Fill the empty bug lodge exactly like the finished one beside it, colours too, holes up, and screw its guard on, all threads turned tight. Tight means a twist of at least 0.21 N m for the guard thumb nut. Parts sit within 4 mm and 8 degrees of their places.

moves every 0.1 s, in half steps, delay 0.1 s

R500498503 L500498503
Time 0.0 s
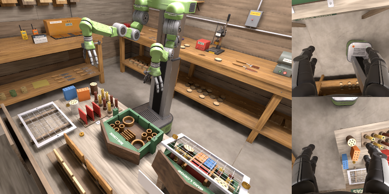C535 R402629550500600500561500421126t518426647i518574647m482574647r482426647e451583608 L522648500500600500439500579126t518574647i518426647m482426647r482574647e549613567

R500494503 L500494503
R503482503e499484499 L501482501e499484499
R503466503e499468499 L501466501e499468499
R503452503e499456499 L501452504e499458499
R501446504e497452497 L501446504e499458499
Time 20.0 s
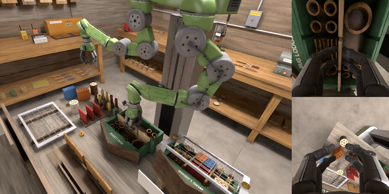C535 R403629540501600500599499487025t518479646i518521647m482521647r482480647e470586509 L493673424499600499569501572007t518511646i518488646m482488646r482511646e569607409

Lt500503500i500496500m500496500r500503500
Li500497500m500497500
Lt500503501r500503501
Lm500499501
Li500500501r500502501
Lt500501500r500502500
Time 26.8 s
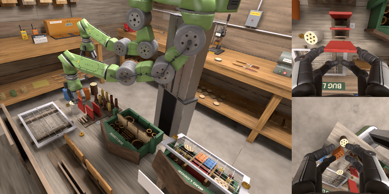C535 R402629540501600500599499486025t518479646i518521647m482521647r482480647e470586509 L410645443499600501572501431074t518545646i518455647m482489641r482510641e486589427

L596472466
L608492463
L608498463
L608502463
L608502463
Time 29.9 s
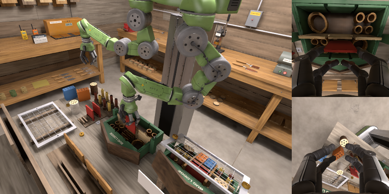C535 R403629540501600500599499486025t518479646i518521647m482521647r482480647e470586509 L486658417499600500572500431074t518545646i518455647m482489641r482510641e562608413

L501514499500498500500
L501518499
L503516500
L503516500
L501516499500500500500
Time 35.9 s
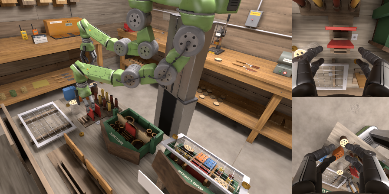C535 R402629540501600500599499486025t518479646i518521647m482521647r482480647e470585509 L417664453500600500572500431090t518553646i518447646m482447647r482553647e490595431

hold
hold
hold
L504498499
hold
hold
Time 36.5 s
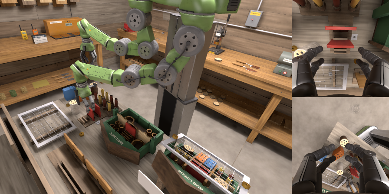C535 R402629540501600500599499486025t518479646i518521647m482521647r482480647e470585509 L417664453500600500572500431090t518553646i518447646m482447647r482553647e491595431

L504512499
L504526499
L503532500
L501528501
L503518500
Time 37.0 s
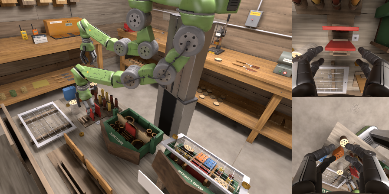C535 R402629540501600500599499487025t518479646i518521647m482521647r482480647e470585509 L417670453500600500572500431090t518553646i518447646m482447647r482553647e490596431

hold
hold
Lt500495500i500503500m500502500r500497500
Lt500490500i500509500m500508500r500491500
Lt500487500i500512500m500512500r500488500
Li500512500m500512500r500488500
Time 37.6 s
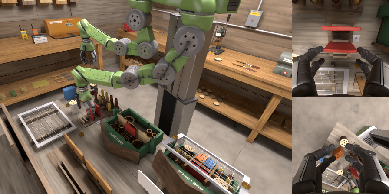C535 R402629540501600500599499486025t518479646i518521647m482521647r482480647e470585509 L417671453500600500572500431082t518548646i518450646m482449647r482550647e490596431

Lt500506500i500499500m500512500r500489500
Lt500502500i500507500m500504500r500496500
Lt500492500i500518499m500512498r500488498
Lt500478498i500532495m500524494r500476494
Lt500477497i500531494m500524494r500476494
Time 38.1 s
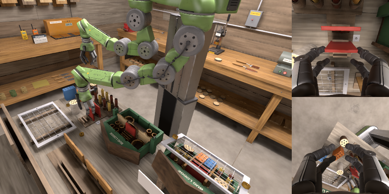C535 R402629540501600500599499487025t518479646i518521647m482521647r482480647e470585509 L417671453500600500572500431076t518548647i518456647m482464646r482535646e490596431

Lt500474496i500534493m500518495r500481495
Lm500508498r500492498
Lt500476497m500503500r500497500
Lm500500501
L503496500
L503484500
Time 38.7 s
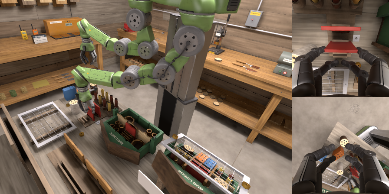C535 R402629540501600500599499487025t518479646i518521647m482521647r482480647e470585509 L417671453500600500572500431074t518546646i518456647m482489641r482510641e490596431

L503466500
L503442500499498501500
L503422500
L501402499500500500500
L507394496
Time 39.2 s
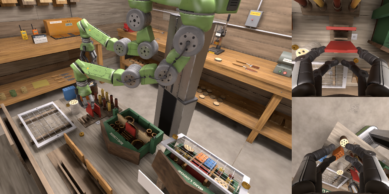C535 R402629540501600500599499486025t518479646i518521647m482521647r482480647e470585509 L417660453499600499573500432074t518546646i518456647m482489641r482510641e491594431

L528398483
L551416467
L575448452
L593478441
L600496437
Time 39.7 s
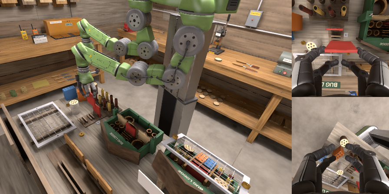C535 R402629540501600500599499486025t518479646i518521647m482521647r482480647e470585509 L426638447499600500573501431074t518546646i518456647m482489641r482510641e500590427

L600500437
L600502437
L599502439
L600502437
L599502436
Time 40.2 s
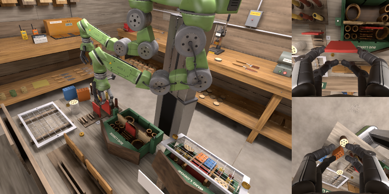C535 R403629540501600500599499487025t518479646i518521647m482521647r482480647e470585509 L452637431498600500573501431074t518546646i518456647m482489641r482510641e526594417

L600502437
L599506439
L587526447
L571552456
L542576472
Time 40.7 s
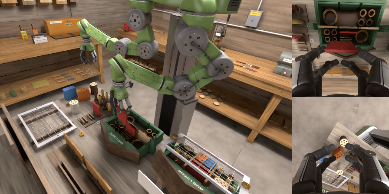C535 R403629540501600500599499487025t518479646i518521647m482521647r482480647e470585509 L476639415499600500573501431074t518546646i518456647m482489641r482510641e551596414

L517584489
L503568497
L501544499
L503520500
hold
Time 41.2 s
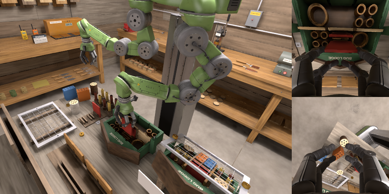C535 R402629540501600500599499487025t518479646i518521647m482521647r482480647e470586509 L481657412500600500573500431074t518546646i518456647m482489641r482510641e558604414

L503500500
hold
hold
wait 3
L500500500
hold
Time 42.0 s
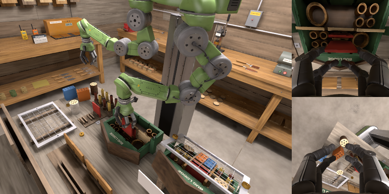C535 R402629540501600500599499487025t518479646i518521647m482521647r482480647e470586509 L481658412500600500573500431074t518546646i518456647m482489641r482510641e558604414

hold
hold
L503506500
L501512501
L501516501
L501516501500502500500
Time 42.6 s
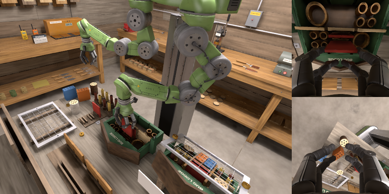C535 R402629540501600500599499487025t518479646i518521647m482521647r482480647e470586509 L481659412500600500573500431074t518546646i518456647m482489641r482510641e558605414

L503516500
L503516500
L501514499
L501512499
hold
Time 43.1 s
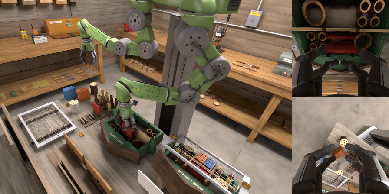C535 R402629540501600500599499487025t518479646i518521647m482521647r482480647e470586509 L481664412500600500572500431074t518546646i518456647m482489641r482510641e558606414

L503502500
hold
hold
L501512499
L501526499
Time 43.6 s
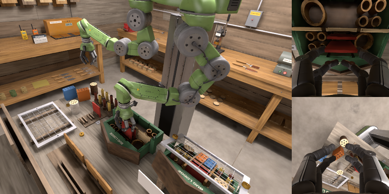C535 R402629540501600500599499487025t518479646i518521647m482521647r482480647e470586509 L481665412500600500572500431074t518546646i518456647m482489641r482510641e558606414

L504530499
L504526499
L503514500
L501504499
hold
